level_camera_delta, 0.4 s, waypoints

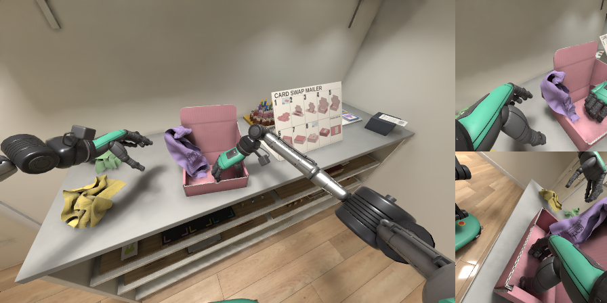R 8 473 384, 0 100 2, -98 0 -20, 50, tips 15 15 125, 21 79 126, 4 79 125, -12 80 122, -28 82 109. L -258 324 356, 49 84 24, 10 22 -97, 83, tips 15 1 125, 21 -95 127, 4 -99 126, -12 -97 122, -27 -94 107. Base. Head -6 33. Camera 491, 1 66 76, 100 -1 0

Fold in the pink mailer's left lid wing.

R500513500499500500501t498502500i500503500m500499500r500501500l500500500 L483511575495484473488t500494500i500502498m499508500r500508500l500503501 B500500500 E501500
